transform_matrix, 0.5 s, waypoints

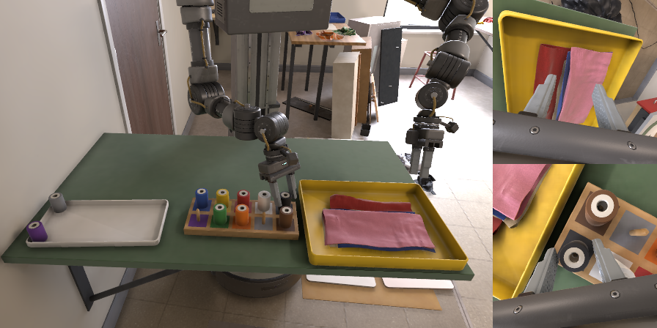R 519 -115 66, 35 12 -93, 34 -94 1, 47. L 598 252 138, 39 -20 -90, 84 -31 44, 50. Base. Camera 1175 -445 664, -79 26 -55, 30 95 1
right matrix: 0.869 0.344 0.355 0.519 0.321 -0.939 0.123 -0.115 0.375 0.007 -0.927 0.066; gripper: 0.047
left matrix: 0.364 0.844 0.394 0.598 0.930 -0.306 -0.203 0.252 -0.050 0.440 -0.896 0.138; gripper: 0.050
base: 0.000 0.000 0.000

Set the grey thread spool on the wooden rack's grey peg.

right matrix: 0.901 0.241 0.361 0.511 0.225 -0.970 0.087 -0.142 0.372 0.002 -0.928 0.110
left matrix: 0.364 0.844 0.394 0.598 0.930 -0.306 -0.203 0.252 -0.050 0.440 -0.896 0.137
